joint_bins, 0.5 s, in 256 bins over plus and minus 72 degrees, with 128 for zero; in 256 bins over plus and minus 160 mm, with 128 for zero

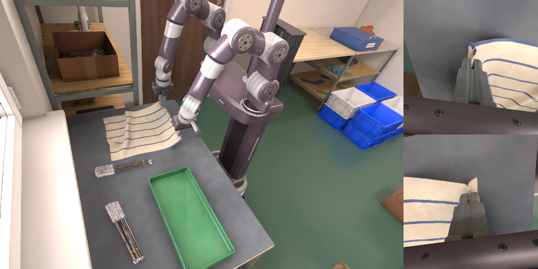R joints -12 23 29 113 -11 17 -67, 361 -140 66, -3 -6 -100, -100 0 3, 2. L joints -3 9 52 98 46 26 -129, 368 99 73, 0 -32 -95, 100 1 0, 2. Torso joints 683. Base. Camera 731 767 778, -43 -60 -67, -87 46 15

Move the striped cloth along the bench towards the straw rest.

138 108 176 111 214 117 32 11 129 118 160 119 156 121 97 0 128 128 128 128
